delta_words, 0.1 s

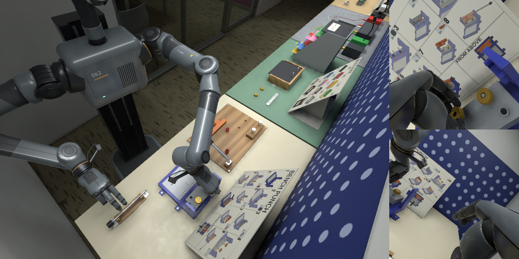R -266 735 223, 37 87 -33, 65 -50 -58, 96, tips 17 -13 122, 29 106 123, 6 107 125, -13 40 67. L 85 803 285, 12 98 16, -80 0 60, 18, tips 17 -29 124, 25 -64 125, 6 -63 124, -14 -43 56. Base. Camera 874, 3 80 59, 100 -4 0

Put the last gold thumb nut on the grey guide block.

R right 0t500500500i500500500m500500500r500500500 L right 1 down 5 tipaway 0 close 15t501486496i499507498m500507497r500500500 B500500500
